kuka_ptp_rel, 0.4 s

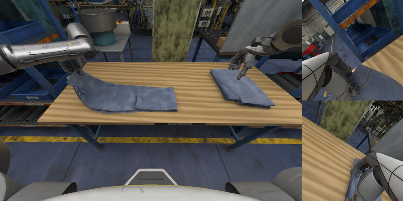R joints 118 100 -110 110 -94 60 -135, 558 -407 251, 0 0 -100, 98 -18 0, 63, tips 12 11 134, 25 91 136, 6 90 136, -11 91 132. L joints 81 69 -76 103 69 -116 136, 650 436 183, 0 8 -100, 1 -100 -8, 4, tips 16 -35 135, 25 -55 136, 7 -56 137, -11 -52 132. Torso joints 629. Base. Head 0 49. Camera 134 0 524, 66 0 -75, 0 -100 0

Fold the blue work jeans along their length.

R: PTP_REL {A1 -0.03, A2 -0.03, A3 -0.03, A4 0.04, A5 -0.06, A6 -0.05, A7 0.08}
L: PTP_REL {A1 9.13, A2 -1.41, A3 -7.62, A4 0.82, A5 5.87, A6 0.09, A7 3.41}
L: GRIP(0.0)
